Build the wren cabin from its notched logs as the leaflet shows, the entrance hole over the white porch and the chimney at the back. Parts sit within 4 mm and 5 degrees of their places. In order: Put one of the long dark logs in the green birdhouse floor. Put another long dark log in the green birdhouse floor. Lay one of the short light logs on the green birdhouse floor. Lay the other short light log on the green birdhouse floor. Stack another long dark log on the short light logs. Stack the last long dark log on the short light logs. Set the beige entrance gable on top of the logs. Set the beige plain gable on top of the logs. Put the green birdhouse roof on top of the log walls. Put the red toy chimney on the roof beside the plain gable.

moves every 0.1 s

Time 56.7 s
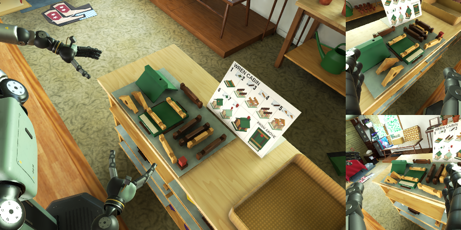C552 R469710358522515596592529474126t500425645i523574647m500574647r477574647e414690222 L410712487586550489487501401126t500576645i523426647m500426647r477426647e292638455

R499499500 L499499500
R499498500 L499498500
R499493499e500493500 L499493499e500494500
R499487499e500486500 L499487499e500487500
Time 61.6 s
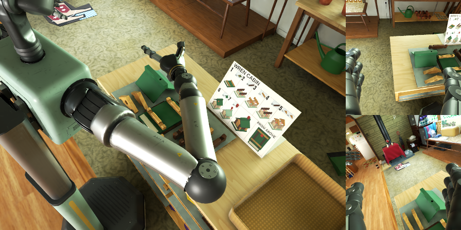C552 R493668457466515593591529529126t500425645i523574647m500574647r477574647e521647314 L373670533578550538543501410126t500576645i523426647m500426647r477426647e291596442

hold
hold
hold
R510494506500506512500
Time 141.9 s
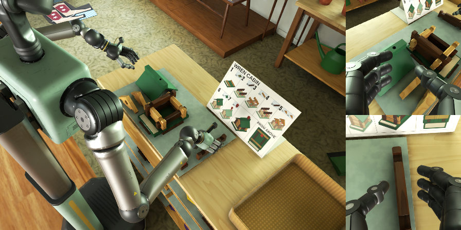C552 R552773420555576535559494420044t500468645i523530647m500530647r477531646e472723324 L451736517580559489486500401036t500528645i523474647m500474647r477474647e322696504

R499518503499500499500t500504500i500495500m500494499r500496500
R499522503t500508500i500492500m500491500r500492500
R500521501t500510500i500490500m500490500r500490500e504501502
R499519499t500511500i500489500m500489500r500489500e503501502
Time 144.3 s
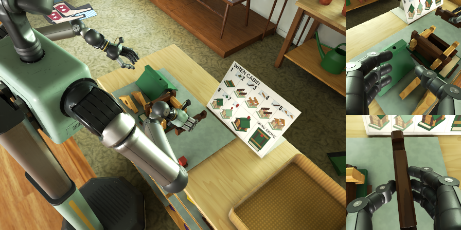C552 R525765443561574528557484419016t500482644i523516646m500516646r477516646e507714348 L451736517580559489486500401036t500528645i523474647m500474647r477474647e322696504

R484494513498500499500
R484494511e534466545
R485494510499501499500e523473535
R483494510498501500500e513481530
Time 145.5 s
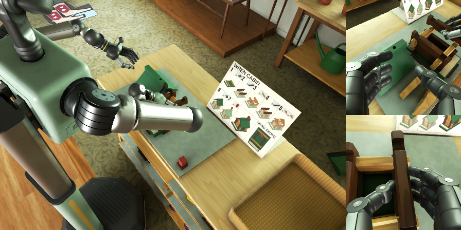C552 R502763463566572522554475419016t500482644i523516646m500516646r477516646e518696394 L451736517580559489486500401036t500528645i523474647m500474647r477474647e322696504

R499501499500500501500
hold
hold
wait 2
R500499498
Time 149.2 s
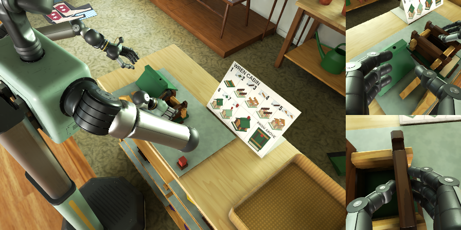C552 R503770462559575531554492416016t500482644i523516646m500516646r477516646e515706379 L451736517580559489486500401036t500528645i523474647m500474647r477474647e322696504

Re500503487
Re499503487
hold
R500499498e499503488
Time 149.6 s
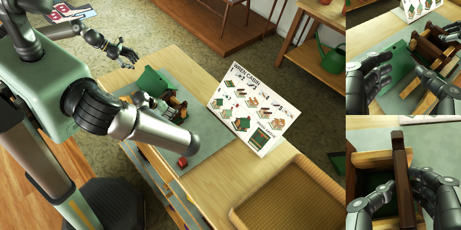C552 R503770462559575531554492416016t500482644i523516646m500516646r477516646e516706375 L451736517580559489486500401036t500528645i523474647m500474647r477474647e322696504

Re498504487
Rt500519492i500490497m500487495r500491497 Lt500501500i500499500
Rt500509497i500495499m500494498r500496499 L498502496501502500500t500504500i500496500m500496500r500496500
R499500498t500499500i500501500m500500501r500501500 L496508492501506501500t500505500i500495500
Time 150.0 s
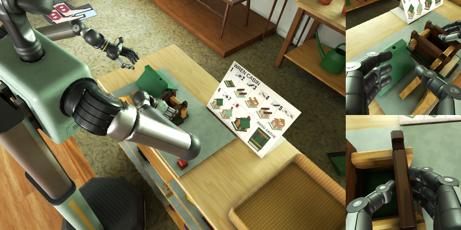C552 R503770462559575531554492416016t500482644i523516646m500516646r477516646e516706372 L451736517580559488486500401036t500528645i523474647m500474647r477474647e322696504

R499501498m500501500 L494514488501509503500t500504500
R500501499r500501500 L493517486502511504500t500502500m500498500
Rt500500499i500501500m500501500r500501500 L491520483503513505500r500499500
Rt500499500i500502500m500502500r500502500 L490523481503515505500
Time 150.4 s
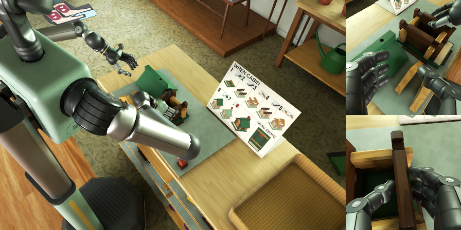C552 R503771462559575531554492416020t500480644i523517646m500518647r477518646e516707372 L448744511574563477469501405044t500532645i523469647m500470647r477470647e324696505

R499497498t500494500i500507500m500507500r500506500 L490524481503516505500
R499494499t500491500i500508500m500508499r500507500 L489525480504516505500
R500487499t500493500r500506500e500500496 L490523480504516504500
R500478498t500497500m500503500e501499494 L490522482504515504500
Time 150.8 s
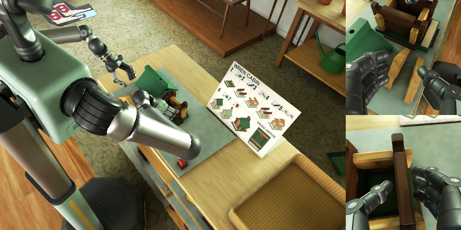C552 R503768462559575531554492416034t500473644i523524646m500525646r477524646e516706371 L444755502563569464448503415045t500532645i523469647m500470647r477470647e328698506

R504471494500498499500e505496487 L492520484504513504500
R511467488501496499500e507492477 L493518485504511503500
R518470481502494499500 L494515489503508502500
R523477476502492499500 L496512492502506501500
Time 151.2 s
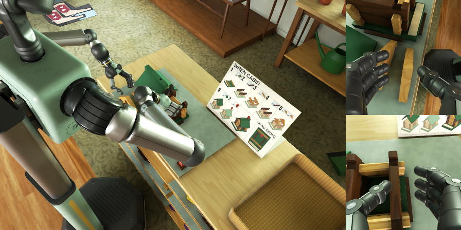C552 R506756459558574534558492419036t500472644i523526646m500526647r477526646e520702361 L441763497554574458435505424045t500532645i523469647m500470647r477470647e332699507

R524484474502491499500 L498510494501504501500
R520488478502492499500 L498507496501502501500
R514491485502494499500
R512493489502495498500
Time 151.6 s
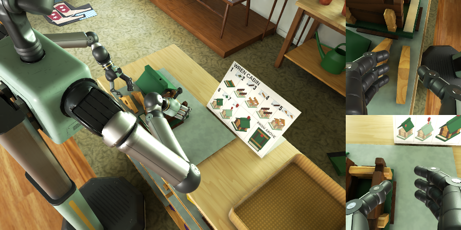C552 R515749449553573543568494427036t500472644i523526646m500526647r477526646e512706340 L440767495551575457431505428045t500532645i523469647m500470647r477470647e334700506

R511493491502495498500e459523469
R513493489502496499500e446529470
R514493486501496499500e439530477
R515491485501496498500
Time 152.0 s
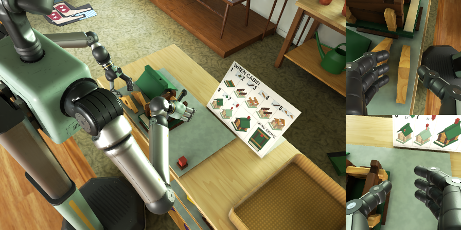C552 R520747445550571549573495432036t500472644i523526646m500526647r477526646e490718328 L440767495551575457431505428045t500532645i523469647m500470647r477470647e334700506

R517492484501496498500e438528501
R517493482501495499500e443526512
R516493482501495499500e468516513
R515493483501495499500e498502503
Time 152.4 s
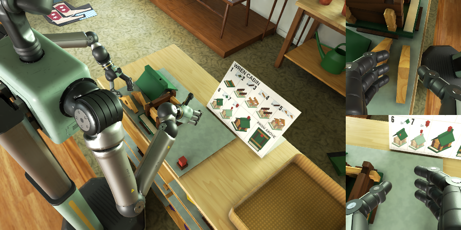C552 R527743439548569554578495437036t500472644i523526646m500526647r477526646e468727329 L440767495551575457431505428045t500532645i523469647m500470647r477470647e334700506

R519491480502493500500e515494495
R528487472503490500500e524485484
R535484464503487500500e528477474
R538481461503485500500e528473471
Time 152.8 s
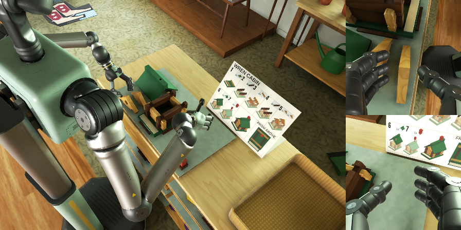C552 R539738428540567563586496449036t500472644i523526646m500526647r477526646e476721322 L440767495551575457431505428045t500532645i523469647m500470647r477470647e334700506

R537480462503485500500e526470472
R537480464504486500500e525469475
R536480465504486500500
R536480464504486500500e527469484
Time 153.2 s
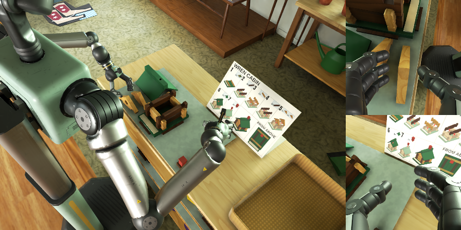C552 R555730412525563573595499468036t500472644i523526646m500526647r477526646e486709312 L440767495551575457431505428045t500532645i523469647m500470647r477470647e334700506

R533481467504487500500e528463483
R528484472503489500500e526460483
R519488481502492500500e520466487
R509493491e510482494
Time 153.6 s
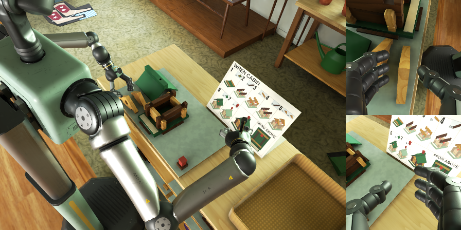C552 R567724401513560579599500483036t500472644i523526646m500526647r477526646e497693305 L440767495550575457431505428045t500532645i523469647m500470647r477470647e334700506

Re503495499
hold
hold
hold
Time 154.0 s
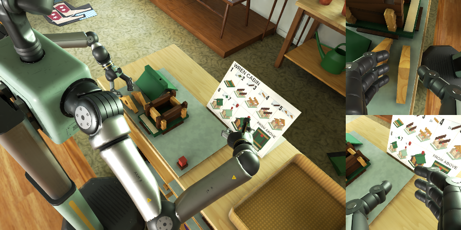C552 R568723400512559579599500485036t500472644i523526646m500526647r477526646e497692305 L440767495551575457431505428045t500532645i523469647m500470647r477470647e334700506

hold
R498500500
R497500500
hold
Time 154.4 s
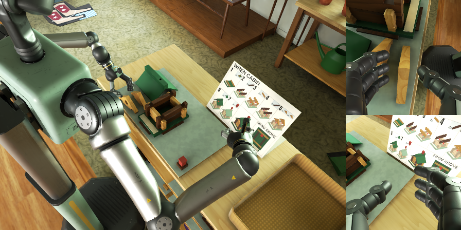C552 R568723400512559579599500485036t500472644i523526646m500526647r477526646e497692305 L440767495550575457431505428045t500532645i523469647m500470647r477470647e334700506

hold
L499509500t500499500i500501500m500502500r500501500
L499518500500500501500t500496500i500505500m500505500r500505500
L499521499t500492500i500508500m500508500r500508500
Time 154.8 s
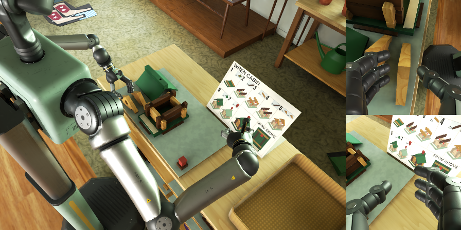C552 R568723400512560579599500485036t500472644i523526646m500526647r477526646e497693305 L440772495550575457431504428040t500530645i523472647m500472647r477472647e335701506

L499520499t500489500i500510500m500510500r500511500
L499517500t500488500i500511500m500511500r500511500
L498514500t500498499i500502499m500502499r500502499
L498508500t500491497i500506498m500506498r500505498
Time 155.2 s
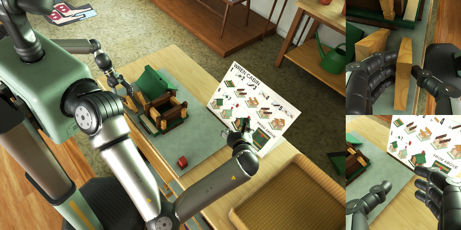C552 R568723400512560579599500485036t500472644i523526646m500526647r477526646e497693305 L440779495550575457431504428022t500521644i523481646m500481646r477481646e337704504

Lt500500501i500503500m500503500r500503500
Lt500502501m500504501
Lt500497499i500500501m500501500r500501500
L499498499t500486495i500504498m500504498r500504498
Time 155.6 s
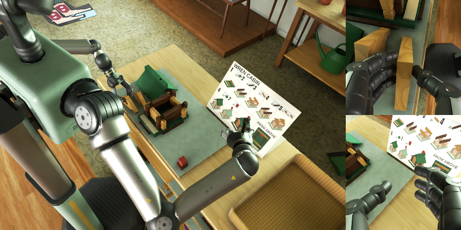C552 R568723400512560579599500485036t500472644i523526646m500526647r477526646e497693305 L440779495550575457431504428019t500520645i523483647m500483647r477483647e337704504

L499489499t500478490i500509496m500508496r500508496
L500479500t500479490i500510496m500510496r500509496
L500469500t500479491i500512496m500512496r500512496
L501462499t500480491
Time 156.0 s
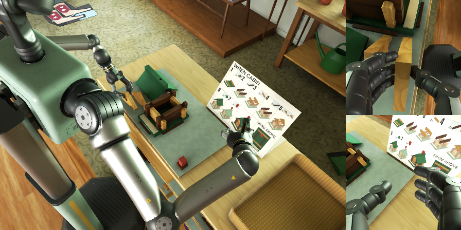C552 R568723400512560579599500485036t500472644i523526646m500526647r477526646e497693305 L440769495550575457431504427016t500517643i523483646m500483646r477483646e335702505

L504455498501500499500
L507453494
L513454490501501499500
L520458486501502498500e518493511
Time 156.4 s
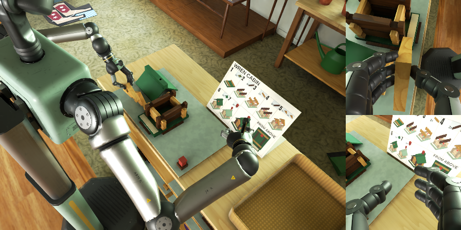C552 R567723400512560579599500485036t500472644i523526646m500526647r477526646e497693305 L445749492551576459431507428016t500517644i523483646m500483646r477483646e336697509

L528473478502503497500
L534488473503503496500
L538498471503503496500
L539503470503504496500
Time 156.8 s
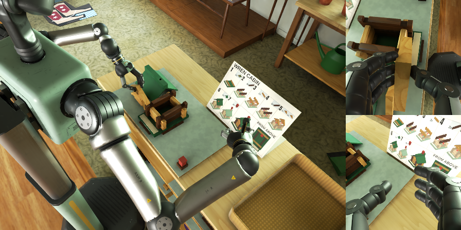C552 R568723400512560579599500485036t500472644i523526646m500526647r477526646e497693305 L461745481552575459428513432016t500517644i523483646m500483646r477483646e349700510

L537505471503503496500
L533505474503503496500
L528506477502503496500
L523506481502502497500
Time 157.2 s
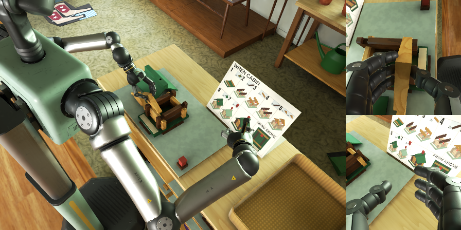C552 R568724400512560579599500485036t500472644i523526646m500526647r477526646e497693305 L476748470554574459426519436016t500517644i523483646m500483646r477483646e363706507

L518508485502501498500
L512508490501500498500
L505505495
L500501498500500499500i500511496m500513495
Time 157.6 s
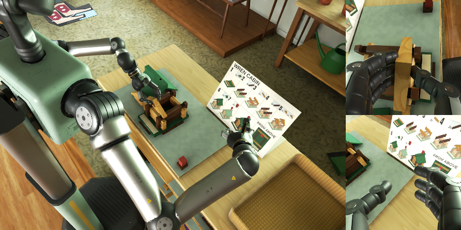C552 R568724400512560579599500485036t500472644i523526646m500526647r477526646e497693305 L481751467555573460426521436016t500517644i523483646m500483646r477483646e368708504

hold
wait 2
L499499500
L498501499
L497504497501499498500
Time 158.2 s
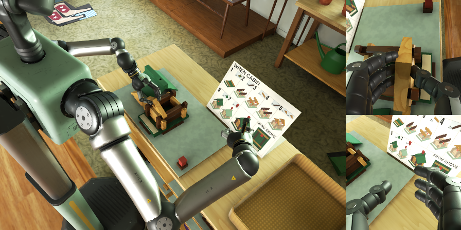C552 R568724400512560579599500485036t500472644i523526646m500526647r477526646e497693305 L481751467555573460426522437016t500517644i523483646m500483646r477483646e368709504

L496507497
L497508499501499499500
L498506500
hold
